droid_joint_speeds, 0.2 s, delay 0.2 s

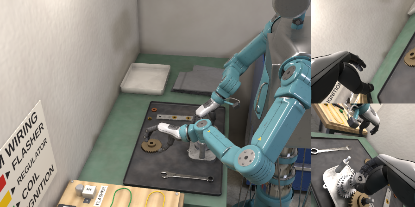R joints 39 16 -77 117 6 -88 62, 343 32 116, 0 2 -100, 93 37 1, 26, tips 15 25 124, 23 66 125, 6 66 125. L joints 39 51 -70 113 -22 -52 73, 523 210 154, 57 9 -82, -80 28 -53, 52, tips 15 -13 124, 24 -80 125, 7 -80 125. Torso joints 393. Base. Camera 291 1300 1089, 17 -82 -56, -98 -18 -3

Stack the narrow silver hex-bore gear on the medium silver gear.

[0.00, 0.00, -0.03, -0.05, 0.00, 0.03, -0.04, 0.89, 0.000, 0.000, 0.000, 0.000, 0.000, 0.000, 0.000, 0.000, 0.000, 0.00, 0.00, 0.00, 0.00, 0.00, 0.00, 0.00, 0.46, 0.000, 0.000, 0.000, 0.000, 0.000, 0.000, 0.000, 0.000, 0.000, 0.000, 0.000, 0.000, 0.00]
